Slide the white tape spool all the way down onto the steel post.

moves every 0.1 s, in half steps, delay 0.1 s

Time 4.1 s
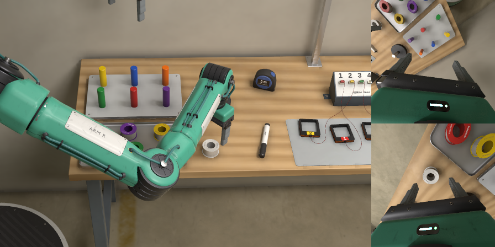C545 R525825558500600500425500566082e485769475 L461761620500600500426500567110e379742643

R499556494
R497540500
R497524500
R498510499
hold
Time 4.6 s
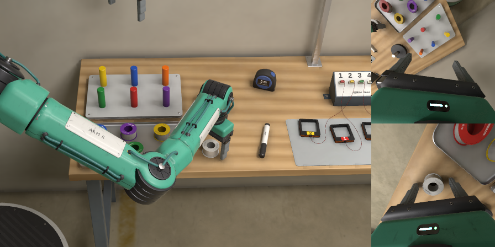C545 R526837557499600500425500566082e483772475 L461761620500600500426500568110e379742643

hold
R496498499500500500460
R496498499500500500460
R497496500500500500460
R498496499500500500460
R498496499500500500490
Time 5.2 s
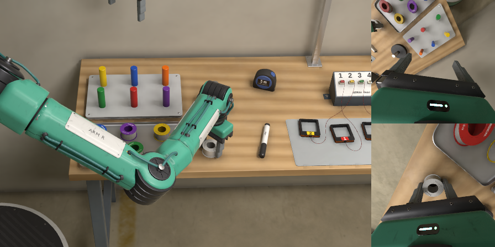C545 R525837557499600500425500566049e483772475 L461761620500600500426500568110e379742643

R498498499500500500490
R497494500501500498490
R498478503
R498456506
R499430522
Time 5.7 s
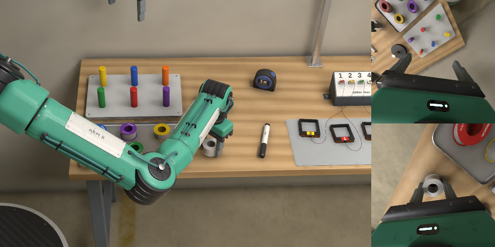C545 R525834557500600500425500566048e483771474 L461761620500600500426500567110e379742643

R500414542
R502406560
R502410570
R501422582
R502436594
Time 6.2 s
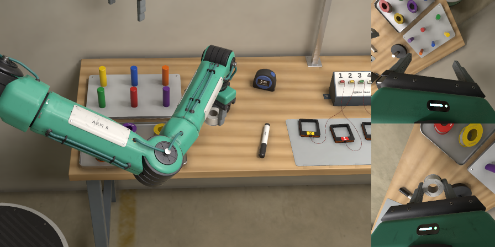C545 R526813570500600500425500566048e487767484 L461761621500600500426500568110e379742643

R504460606498502499500
R503480610
R502494609
R503500600
R500510573502500497500
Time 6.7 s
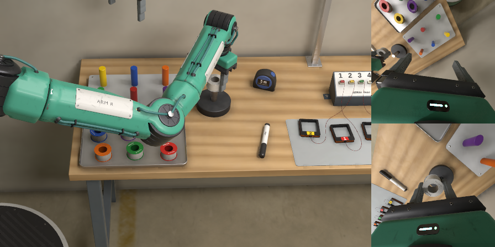C545 R528807600499600499426500567048e487763517 L461761621500600500426500568110e379742643

R499516546
R499514519
hold
hold
hold
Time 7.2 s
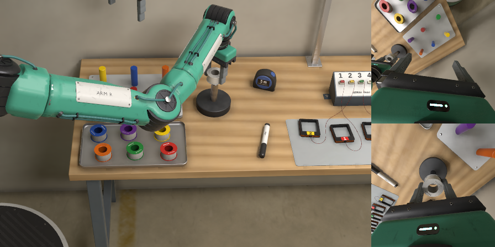C545 R528809606500600500426500567048e485763523 L461761620500600500426500568110e379742643

hold
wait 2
R500506500
R500516503
R499520502
R497518500
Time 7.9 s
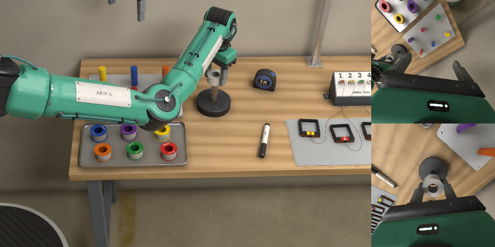C545 R529812607500600500426500567048e485763524 L461761620500600500426500568110e379742643

R498522499
R497530498
R497540498
R497548500
R497552500e491508513
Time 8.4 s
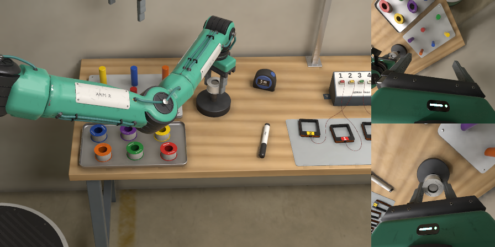C545 R529820606500600500426500567048e483766525 L461761620500600500426500568110e379742643

R496550499
R497536498
R496524499
R498508499
hold
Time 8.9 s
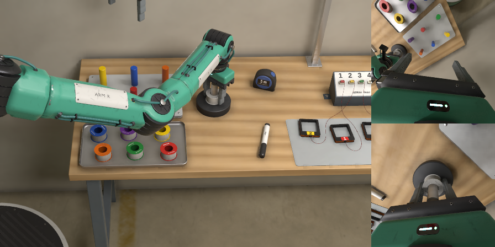C545 R529831606500600500426500567048e481769526 L461761620500600500426500567110e379742643

hold
R498500499500500500526
hold
hold
R496496499
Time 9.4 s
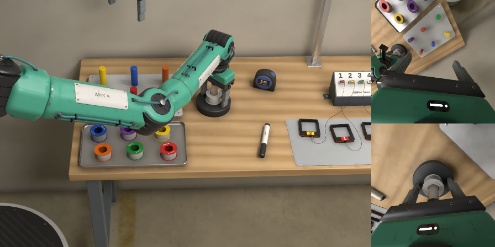C545 R529831606500600500426500567074e481769526 L461761620500600500426500568110e379742643

R496494499498500499508
R498482499
R497464500
R497438500
R497418500500500500528
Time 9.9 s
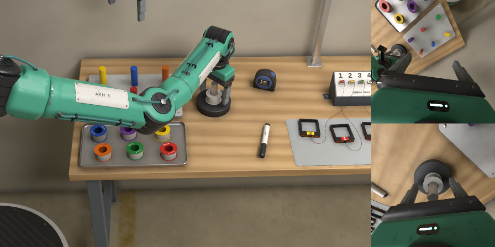C545 R529824607500600500426500567082e482767525 L461761620500600500426500568110e379742643

R497404498
R492400494
R482408485
R472424478
R472444478
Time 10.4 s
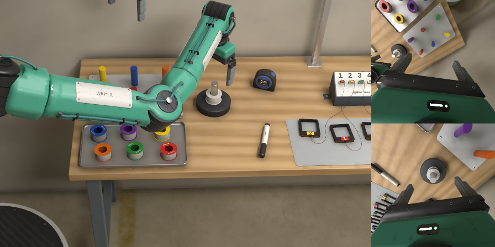C545 R526803605501600500426500567110e486762522 L461761620500600500426500567110e379742643

R477464484
R487482491
hold
R496498499
hold
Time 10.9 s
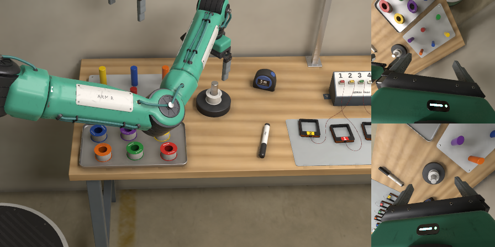C545 R523797602500600500426500567110e487761518 L461761620500600500426500568110e379742643

hold
hold
hold
hold
hold
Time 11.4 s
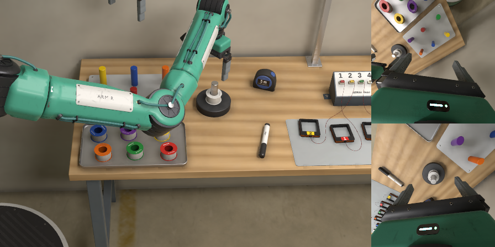C545 R523797602500600500426500567110e487761518 L461761620500600500426500568110e379742643

done
